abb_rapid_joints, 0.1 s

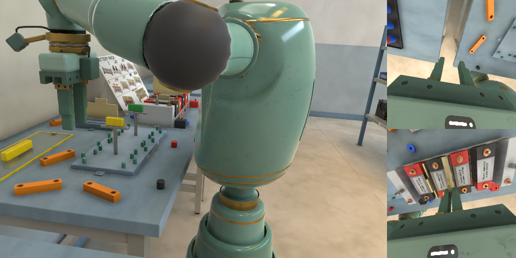R joints 130 91 -115 94 131 -121 45, 373 -566 202, 0 0 -100, -1 -100 0, 5. L joints 116 88 -94 129 145 -126 86, 329 385 234, 0 -1 -100, 1 -100 1, 34. Torso joints 342. Base. Camera 46 879 397, 12 -95 -30, -99 -15 5
T_ROB_R: MoveAbsJ [129.7,90.9,-115.5,94.2,131.4,-120.7,45.2], vmax, fine, tool0;
T_ROB_R: g_MoveTo 5.3;
T_ROB_L: MoveAbsJ [115.9,88.1,-94.4,128.8,144.5,-125.6,86.3], vmax, fine, tool0;
T_ROB_L: g_MoveTo 33.8;
Set_torso [342.0];
Set_base [0.0,0.0,0.0];

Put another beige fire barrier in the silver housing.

T_ROB_R: MoveAbsJ [126.9,91.5,-116.9,94.9,127.5,-114.6,42.0], vmax, fine, tool0;
T_ROB_R: g_MoveTo 0.3;
